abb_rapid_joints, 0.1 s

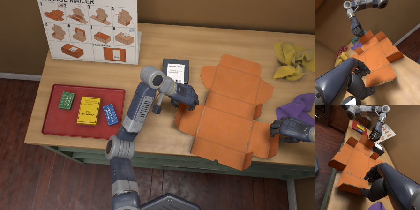R joints 36 73 -50 61 92 -94 -59, 574 -192 981, 1 8 -100, 17 98 8, 25, tips 15 26 125, 21 65 125, 4 67 125, -12 69 122, -27 66 109. L joints 32 64 -33 69 76 -103 -55, 557 192 980, 2 -7 -100, -22 97 -8, 42, tips 15 -15 125, 21 -72 126, 4 -72 125, -13 -73 122, -28 -74 110. Torso joints 529. Base. Camera 191 168 1941, 32 12 -94, 37 -93 1
T_ROB_R: MoveAbsJ [36.2,73.2,-50.4,61.3,91.7,-94.3,-59.3], vmax, fine, tool0;
T_ROB_R: g_MoveTo 25.3;
T_ROB_R: Set_thumb [15.2,25.7,124.7];
T_ROB_R: Set_index [21.0,65.5,125.0];
T_ROB_R: Set_middle [3.9,66.5,125.3];
T_ROB_R: Set_ring [-12.1,69.0,121.6];
T_ROB_R: Set_little [-27.1,66.4,109.3];
T_ROB_L: MoveAbsJ [31.5,63.8,-32.9,68.9,75.6,-103.2,-55.0], vmax, fine, tool0;
T_ROB_L: g_MoveTo 41.7;
T_ROB_L: Set_thumb [15.2,-15.3,124.5];
T_ROB_L: Set_index [21.0,-71.6,126.4];
T_ROB_L: Set_middle [4.1,-72.5,125.4];
T_ROB_L: Set_ring [-13.1,-73.1,121.9];
T_ROB_L: Set_little [-28.3,-73.7,109.8];
Set_torso [529.4];
Set_base [0.0,0.0,0.0];

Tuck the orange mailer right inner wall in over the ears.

T_ROB_R: MoveAbsJ [38.7,71.7,-49.7,71.2,91.3,-94.1,-56.2], vmax, fine, tool0;
T_ROB_R: g_MoveTo 25.6;
T_ROB_R: Set_thumb [15.2,26.7,124.7];
T_ROB_R: Set_index [21.0,66.0,125.3];
T_ROB_R: Set_middle [3.9,67.0,125.5];
T_ROB_R: Set_ring [-12.1,68.0,121.7];
T_ROB_R: Set_little [-27.2,70.3,109.4];
T_ROB_L: MoveAbsJ [29.5,65.6,-32.1,69.5,75.9,-103.1,-51.4], vmax, fine, tool0;
T_ROB_L: g_MoveTo 53.8;
T_ROB_L: Set_thumb [15.2,-12.3,124.5];
T_ROB_L: Set_index [21.0,-79.9,126.0];
T_ROB_L: Set_middle [4.1,-80.5,125.6];
T_ROB_L: Set_ring [-13.1,-80.4,121.7];
T_ROB_L: Set_little [-27.3,-82.7,108.8];
Set_base [0.2,0.0,0.0];
